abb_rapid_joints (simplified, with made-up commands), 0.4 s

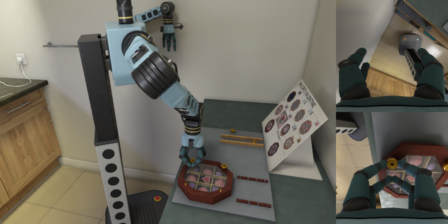R joints 52 96 -104 134 -130 57 -100, 218 -360 64, -4 -7 -100, 88 -47 0, 18, tips 18 -17 131, 19 18 131, -19 6 126, -19 -6 127. L joints 110 94 -87 130 -76 109 -52, 322 359 376, 0 0 -100, 0 -100 0, 106, tips 19 61 131, 19 -61 131, -19 -61 131, -19 61 131. Torso joints 841. Base. Camera -32 -1072 662, 20 87 -44, 97 -24 -4
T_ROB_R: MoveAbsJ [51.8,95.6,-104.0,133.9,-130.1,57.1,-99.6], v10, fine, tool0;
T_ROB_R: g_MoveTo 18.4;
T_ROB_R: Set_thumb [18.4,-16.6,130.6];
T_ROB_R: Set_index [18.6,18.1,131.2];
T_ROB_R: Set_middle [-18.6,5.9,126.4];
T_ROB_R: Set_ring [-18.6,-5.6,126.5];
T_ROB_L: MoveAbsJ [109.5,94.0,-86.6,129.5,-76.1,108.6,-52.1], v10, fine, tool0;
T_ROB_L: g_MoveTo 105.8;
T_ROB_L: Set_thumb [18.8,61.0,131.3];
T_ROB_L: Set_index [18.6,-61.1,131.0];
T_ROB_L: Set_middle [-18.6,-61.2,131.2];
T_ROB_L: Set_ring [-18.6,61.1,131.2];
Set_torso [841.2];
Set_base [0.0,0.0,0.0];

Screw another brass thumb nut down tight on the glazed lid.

T_ROB_R: MoveAbsJ [59.7,95.8,-111.3,134.0,-124.8,56.8,-47.3], v80, fine, tool0;
T_ROB_R: g_MoveTo 3.8;
T_ROB_R: Set_thumb [18.5,-1.1,124.7];
T_ROB_R: Set_index [18.6,-5.2,120.9];
T_ROB_R: Set_middle [-18.6,-3.3,121.6];
T_ROB_R: Set_ring [-18.6,3.6,121.6];
T_ROB_L: MoveAbsJ [105.0,94.0,-82.0,129.5,-75.9,108.4,-52.2], v50, fine, tool0;
T_ROB_L: g_MoveTo 106.0;
T_ROB_L: Set_thumb [18.9,60.8,131.3];
T_ROB_L: Set_index [18.6,-61.2,130.9];
T_ROB_L: Set_middle [-18.6,-61.4,131.2];
T_ROB_L: Set_ring [-18.6,60.7,131.1];
Set_base [0.0,-0.1,0.0];
